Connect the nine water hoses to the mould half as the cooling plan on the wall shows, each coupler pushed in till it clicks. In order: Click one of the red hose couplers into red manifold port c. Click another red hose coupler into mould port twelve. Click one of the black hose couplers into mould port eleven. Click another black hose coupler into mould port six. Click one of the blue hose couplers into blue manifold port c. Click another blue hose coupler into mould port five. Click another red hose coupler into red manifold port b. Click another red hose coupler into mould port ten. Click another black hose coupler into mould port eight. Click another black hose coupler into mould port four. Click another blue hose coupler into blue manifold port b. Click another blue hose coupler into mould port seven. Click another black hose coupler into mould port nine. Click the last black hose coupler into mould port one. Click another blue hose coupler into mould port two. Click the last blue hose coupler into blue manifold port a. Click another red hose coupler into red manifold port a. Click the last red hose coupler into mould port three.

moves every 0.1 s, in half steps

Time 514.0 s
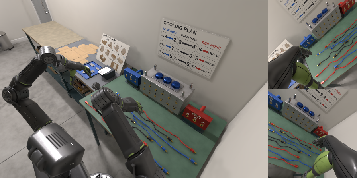C544 R494636356500600500578500562096t515488623i521606624m504606625r487607622l472604602e513620282 L425636417500600500421501438096t515512623i521394624m504394625r487393622l472396602e350635386

R502498499 L502498499
R502496499 L502494499
R503486498e500488500 L502486499e500488500
R503474498e500472500 L502472496e498474501
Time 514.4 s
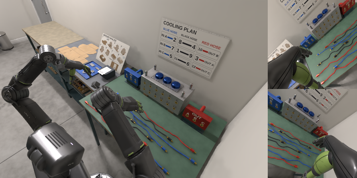C544 R494635356500600500578500562096t515488623i521606624m504606625r487607622l472604602e513619282 L425635418500600500421500438096t515512623i521394624m504394625r487393622l472396602e350634386

R503462498e500460500 L502460496e498462501
R502452499e497456502 L502452499e502456499
R502446499e493454505 L502446499e503452498
R500452497e497456502 L502450499e503456500
